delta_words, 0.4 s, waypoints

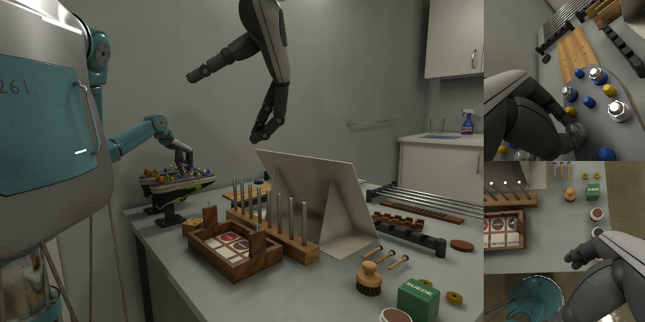R -20 -8 393, -69 65 32, 71 70 10, 96, tips 15 -12 123, 21 106 124, 4 106 125. L -240 230 1079, -1 100 0, -66 -1 -75, 3, tips 15 -34 124, 16 -59 125, 7 -44 63. Base. Camera 416, -1 18 98, 100 4 0

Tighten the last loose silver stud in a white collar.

R right 0t500500500i500500500 L right 2 tipnear 1 cw 54 tipright 1 close 3t502480493i504518492m500500500 B500500500
